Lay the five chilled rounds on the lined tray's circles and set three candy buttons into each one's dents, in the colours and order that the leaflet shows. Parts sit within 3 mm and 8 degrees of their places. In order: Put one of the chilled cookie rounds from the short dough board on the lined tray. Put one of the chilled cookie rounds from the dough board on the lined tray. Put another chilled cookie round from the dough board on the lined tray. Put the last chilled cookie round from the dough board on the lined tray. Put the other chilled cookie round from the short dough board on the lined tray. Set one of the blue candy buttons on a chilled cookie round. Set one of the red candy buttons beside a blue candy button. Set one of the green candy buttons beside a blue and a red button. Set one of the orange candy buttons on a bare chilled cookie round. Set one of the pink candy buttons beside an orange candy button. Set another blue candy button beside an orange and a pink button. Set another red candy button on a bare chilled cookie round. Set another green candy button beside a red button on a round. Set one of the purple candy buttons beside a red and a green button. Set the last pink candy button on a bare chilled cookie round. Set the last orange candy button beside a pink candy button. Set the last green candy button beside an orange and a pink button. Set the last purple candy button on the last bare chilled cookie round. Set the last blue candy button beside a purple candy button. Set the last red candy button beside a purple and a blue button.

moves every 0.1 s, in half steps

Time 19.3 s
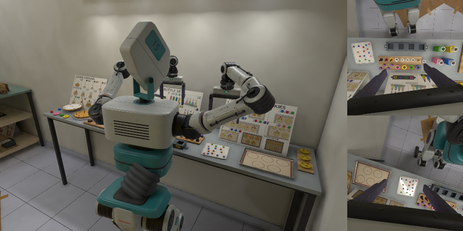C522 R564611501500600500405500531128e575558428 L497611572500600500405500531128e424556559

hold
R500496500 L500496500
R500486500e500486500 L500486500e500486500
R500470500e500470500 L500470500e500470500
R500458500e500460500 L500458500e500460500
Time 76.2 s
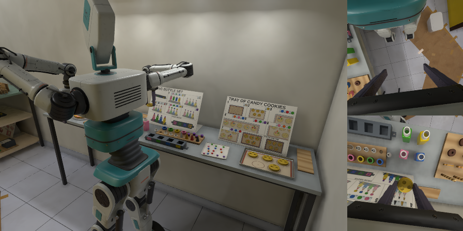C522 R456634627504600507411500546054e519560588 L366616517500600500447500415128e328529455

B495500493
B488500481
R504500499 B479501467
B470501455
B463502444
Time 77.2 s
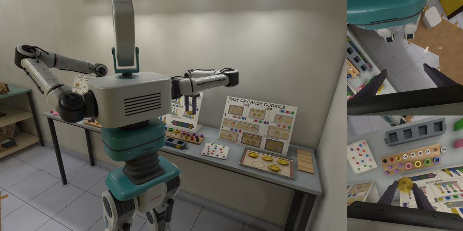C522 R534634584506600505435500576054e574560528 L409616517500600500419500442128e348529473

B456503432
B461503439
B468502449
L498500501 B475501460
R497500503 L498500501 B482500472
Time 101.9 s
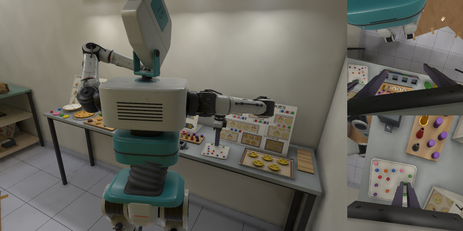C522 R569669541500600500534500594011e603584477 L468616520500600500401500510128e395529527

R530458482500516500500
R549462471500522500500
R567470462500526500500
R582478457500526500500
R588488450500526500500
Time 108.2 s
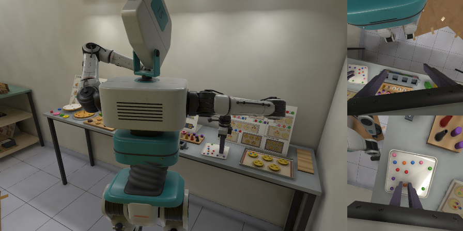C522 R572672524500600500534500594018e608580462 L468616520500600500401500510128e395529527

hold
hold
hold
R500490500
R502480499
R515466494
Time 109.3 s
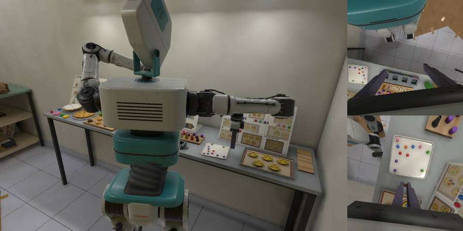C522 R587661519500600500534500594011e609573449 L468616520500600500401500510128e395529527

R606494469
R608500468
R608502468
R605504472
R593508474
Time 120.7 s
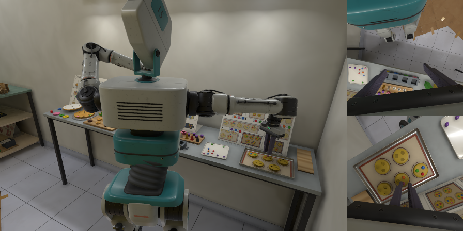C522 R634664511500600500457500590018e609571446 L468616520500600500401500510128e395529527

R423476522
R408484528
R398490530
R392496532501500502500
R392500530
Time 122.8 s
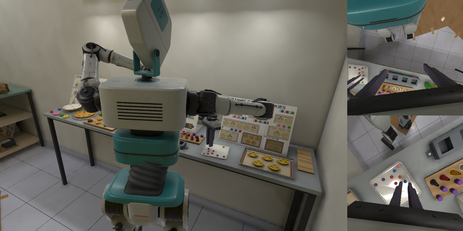C522 R555666534500600500457500590018e603586477 L468616520500600500401500510128e395529527

R500522500
R500522500
R500516500
R500512500
R500510500
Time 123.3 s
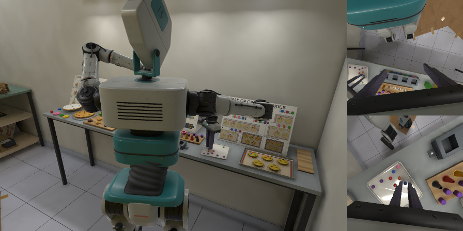C522 R555671534500600500457500590018e602588477 L468616520500600500401500510128e395529527

hold
hold
R500500500500500500491
hold
hold
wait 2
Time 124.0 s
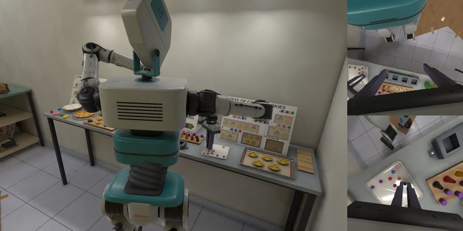C522 R555672534500600500457500590011e602588478 L468616520500600500401500510128e395529527

hold
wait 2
R500490500
R504478499500502500500
R515466494500510500500
R528458490500520500500
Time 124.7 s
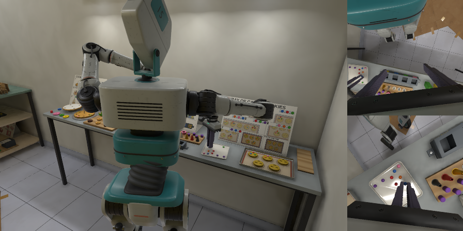C522 R557668533500600500460500592011e603587476 L468616520500600500401500510128e395529527

R549460482500528500500
R567470475500534500500
R582480469500536500500
R590488466500536500500
R594494465498536501500
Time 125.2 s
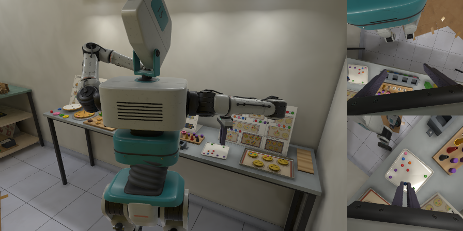C522 R573660527500600501487499599011e608578460 L468616520500600500401500510128e395529527

R594500465498534501500
R594502465500534500500
R594500465500536500500
R594500465499536498500
R594500465499536498500
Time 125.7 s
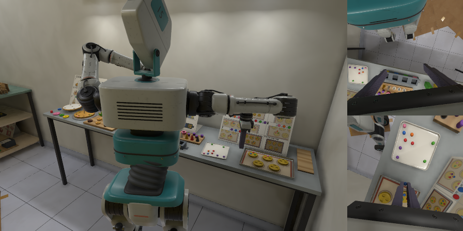C522 R601660517500600500524500597011e609571445 L468616520500600500401500510128e395529527

R594500465500536500500
R594500465500534500500
R594502465499534498500
R592506466499536498500
R582508467500536500500e501502491
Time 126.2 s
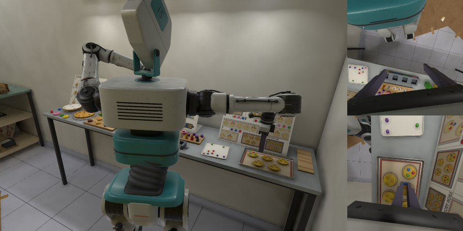C522 R624660508500600500552500585011e608567440 L468616520500600500401500510128e395529527

R567510473500534500500e500508496
R546508485499524498500
R524508491499514498500
R511504496
hold
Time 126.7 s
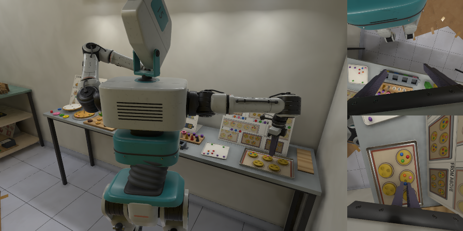C522 R638662503499600500570501571011e608568440 L468616520500600500401500510128e395529527

hold
hold
hold
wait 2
R498514501
R499528503
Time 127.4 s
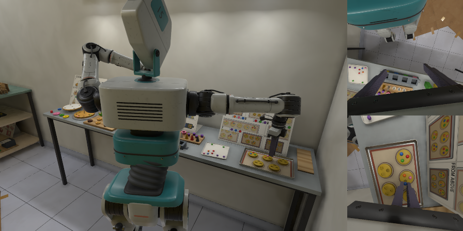C522 R638664503500600500570500571011e608568440 L468616520500600500401500510128e395529527

R500530500
R500524500
R498516501
R498510501500500500507
hold
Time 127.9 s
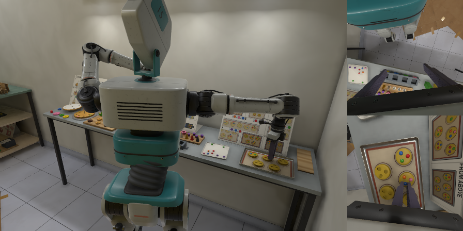C522 R638669503500600500570500571011e609570442 L468616520500600500401500510128e395529527

hold
hold
hold
hold
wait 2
R500492500
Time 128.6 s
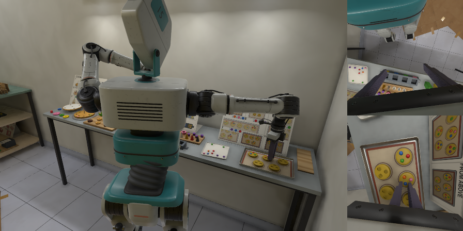C522 R638669503500600500570500571018e609570442 L468616520500600500401500510128e395529527

R498484501
R487474505500498500500
R470466511500494500500
R447468518500490500500
R427476523500488500500
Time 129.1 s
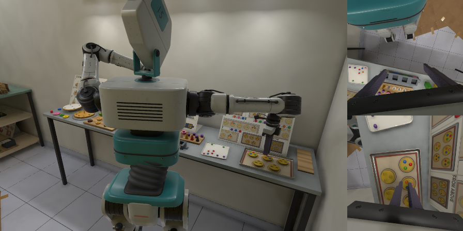C522 R629662506500600500566500575018e608568439 L468616520500600500401500510128e395529527

R414484526500488500500
R404490529500490500500
R400496529500490500500
R399500531501488502500
R400500531501488502500
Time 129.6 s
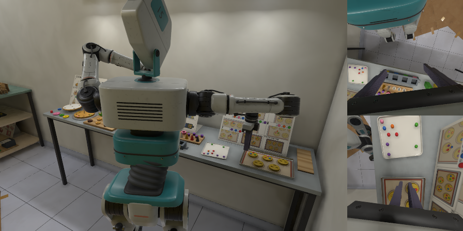C522 R603660514500600500558499582018e609569442 L468616520500600500401500510128e395529527

R400500531499488503500
R400500531501488502500
R400500531500488500500
R400504531500490500500
R402510530501490502500e493530567
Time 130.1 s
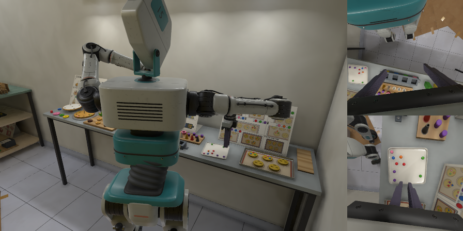C522 R575661522500600500549500587018e609576455 L468616520500600500401500510128e395529527

R412518527501488502500
R427522523500488500500
R450524514498492501500
R473522508501496502500
R488512502
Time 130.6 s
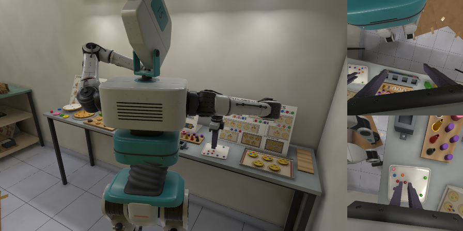C522 R561666527500600500542500591018e606583469 L468616520500600500401500510128e395529527

R496504500
hold
hold
hold
R501512502
R501522502
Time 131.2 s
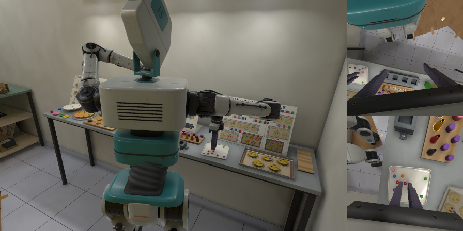C522 R561667527500600500542500591018e606584469 L468616520500600500401500510128e395529527

R501522502
R501518502
R500512500
R499508498
R500504500
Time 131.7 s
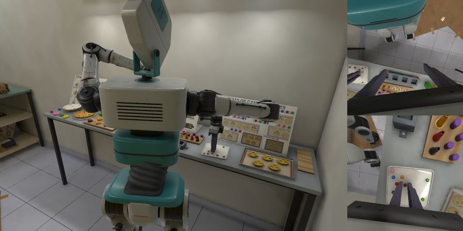C522 R561672527500600500542500591018e605585469 L468616520500600500401500510128e395529527

hold
hold
R500500500500500500491
hold
hold
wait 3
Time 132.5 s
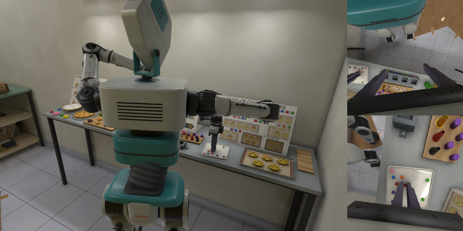C522 R561672527500600500542500591011e605585469 L468616520500600500401500510128e395529527

R500490500
R504478499
R515466494500496500500
R532458488500494500500
R555462482500494500500
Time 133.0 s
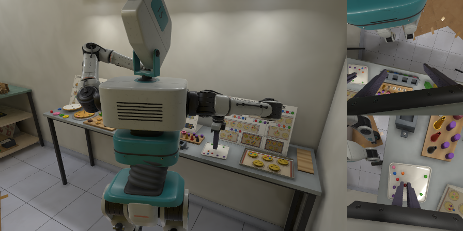C522 R563666526500600501540500592011e607582465 L468616520500600500401500510128e395529527

R574470476500494500500
R588480472498492501500
R594488467497492499500
R601494467499492498500
R601498467500492500500
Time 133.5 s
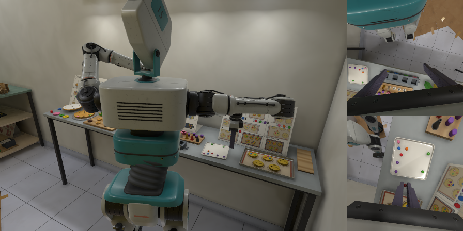C522 R588660518500600500533500594011e609573449 L468616520500600500401500510128e395529527

R601500467500492500500
R601502467500494500500
R601500467499494498500
R600500465499492498500
R601500467500492500500
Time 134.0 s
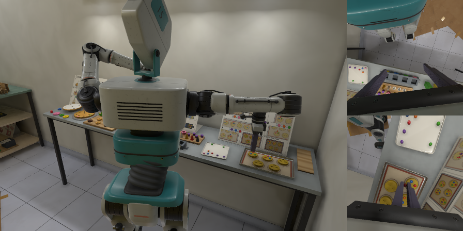C522 R616660509500600500527500596011e608566439 L468616520500600500401500510128e395529527

R601502467500492500500
R601504467499492498500
R596504466499492498500
R585506470499492498500
R572510475499492498500
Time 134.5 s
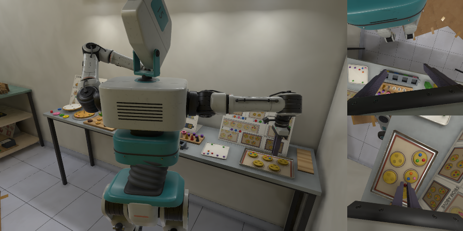C522 R640660500499600500520500598011e608566439 L468616520500600500401500510128e395529527

R549510484
R529508491499496498500
R514504497
hold
R500500500
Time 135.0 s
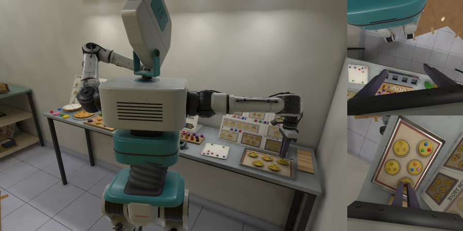C522 R650662497500600500516500599011e608568441 L468616520500600500401500510128e395529527

hold
hold
hold
hold
R499514503
R499528503
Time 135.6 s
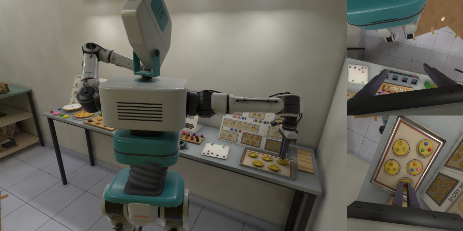C522 R649664497500600500516500599011e609568441 L468616520500600500401500510128e395529527

R499530503
R500522500
R500516500
R500510500502500499507
hold
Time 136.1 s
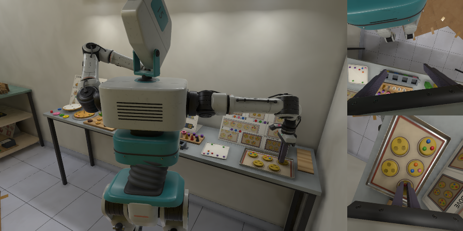C522 R649669498500600500516500599011e609570443 L468616520500600500401500510128e395529527

R500502500
hold
hold
R500500500
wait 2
R500492500
R498482501
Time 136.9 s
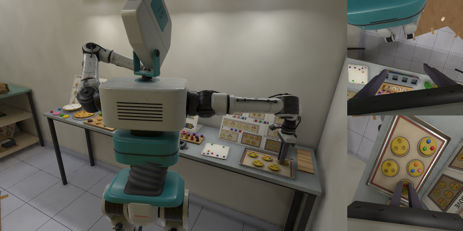C522 R649669497500600500516500599018e609570443 L468616520500600500401500510128e395529527

R486472507500490500500
R472466517500480500500
R453470528500472500500
R434476540499468503500
R419484547498466501500
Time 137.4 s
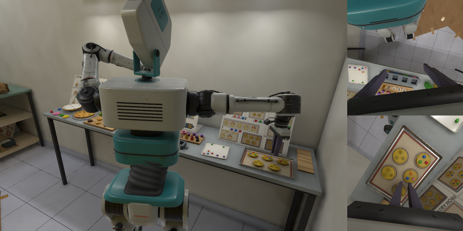C522 R641662502500600500500500600018e608567441 L468616520500600500401500510128e395529527

R413490552500466500500
R409496553501466502500
R409498553501466502500
R409500553500466500500
R409500553500466500500
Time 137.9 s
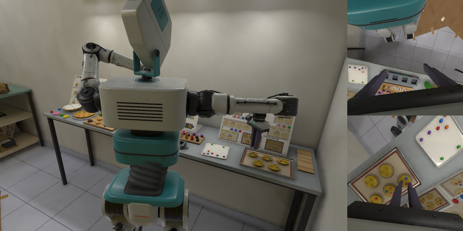C522 R615660518500600500465500594018e609571446 L468616520500600500401500510128e395529527

R409500553501466502500
R409500553501466502500e499522554
R409504553500466500500e496518563
R411510553500466500500e491526563
R419518547500466500500e489528557
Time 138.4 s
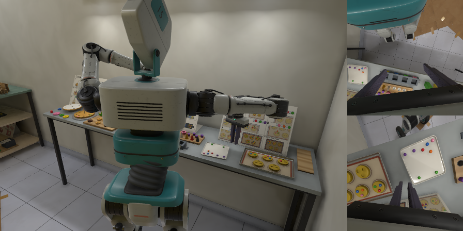C522 R592661531500600500439500579018e608578462 L468616520500600500401500510128e395529527

R432524536500468500500
R455524528501476502500
R476522515501486502500
R489512506500494500500
hold
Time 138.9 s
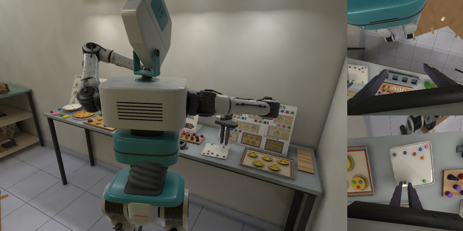C522 R579666539500600500423500564018e605583471 L468616520500600500401500510128e395529527

hold
hold
hold
R502512499
R502524499
R500524500
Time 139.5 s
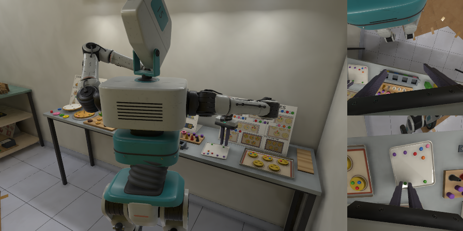C522 R579668539500600500423500564018e605583471 L468616520500600500401500510128e395529527

R500518500
R500512500
R500508500
hold
hold
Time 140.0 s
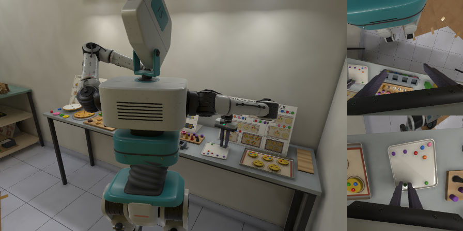C522 R579672539500600500423500564018e605585472 L468616520500600500401500510128e395529527

R500500500500500500491
hold
hold
hold
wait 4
R500490500
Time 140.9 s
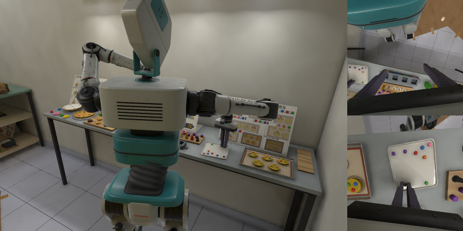C522 R579672539500600500423500564011e605585472 L468616520500600500401500510128e395529527

R502480499
R514466493500506500500
R532458484500514500500
R554460473500518500500
R570470463500522500500
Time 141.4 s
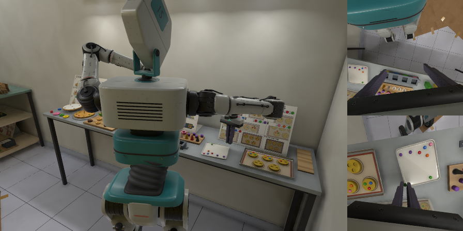C522 R588662534500600500430500572011e607580465 L468616520500600500401500510128e395529527

R586480457500524500500
R595488452500522500500
R597494451500522500500
R597498451500522500500
R599502450500522500500
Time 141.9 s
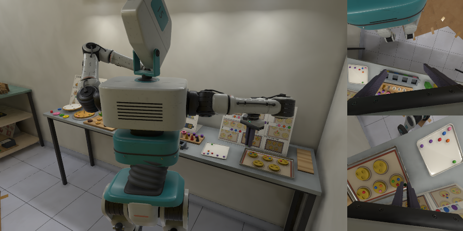C522 R614660521500600500447499585011e609573450 L468616520500600500401500510128e395529527

R599502450500524500500
R597500451500524500500
R597500451500522500500
R597504451499522498500
R597506451497522499500
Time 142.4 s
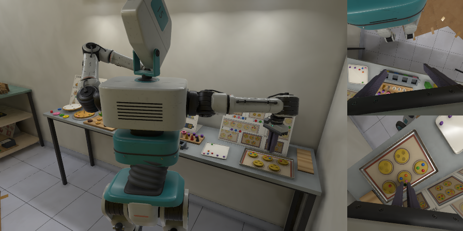C522 R641660508500600500467499595011e609570444 L468616520500600500401500510128e395529527

R586506457500522500500
R570510465500522500500
R547510476499516498500
R526508488499510498500
R513504495
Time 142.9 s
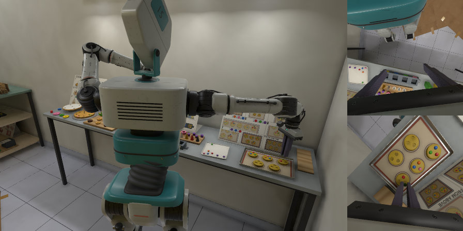C522 R655663501499600500482499598011e609571446 L468616520500600500401500510128e395529527

hold
R500500500499500498500
hold
hold
hold
hold
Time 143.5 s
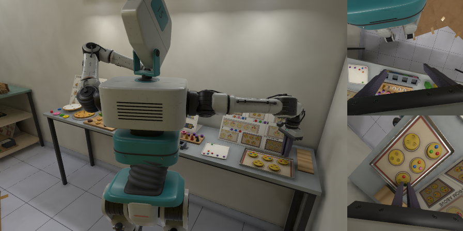C522 R655663501500600500482500598011e609571446 L468616520500600500401500510128e395529527

R500514500
R500526500
R500528500
R500524500
R500516500
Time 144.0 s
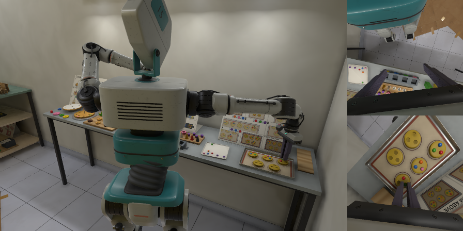C522 R655669501500600500482500598011e609573448 L468616520500600500401500510128e395529527

R500510500500500500507
hold
hold
hold
hold
hold
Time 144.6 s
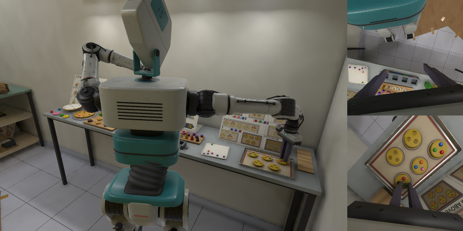C522 R655669501500600500482500598018e609574449 L468616520500600500401500510128e395529527

R500492500
R498484501
R486472503500504500500
R467466504500510500500
R445470508500514500500
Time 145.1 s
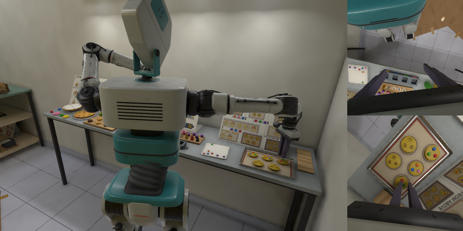C522 R650663501500600500487500599018e609571445 L468616520500600500401500510128e395529527

R428476512501514502500e498482467
R411484514501514502500e498488467
R403490515500516500500
R399494514500516500500
R397500515499514503500
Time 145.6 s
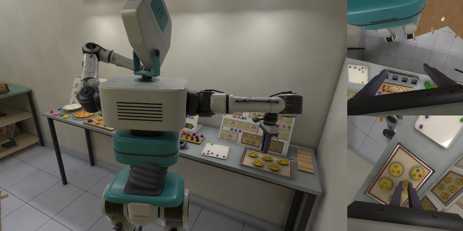C522 R625660505501600500501500600018e608566437 L468616520500600500401500510128e395529527

R397500517499514503500
R397500517501516502500
R399500514501516502500
R399500514501516502500
R399500516501516502500
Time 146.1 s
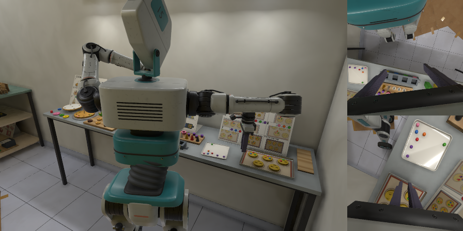C522 R599660509501600500514499599018e608567439 L468616520500600500401500510128e395529527

R399500516499516503500
R399506514499516503500
R401512516500514500500
R411518514500514500500
R425522511501516502500
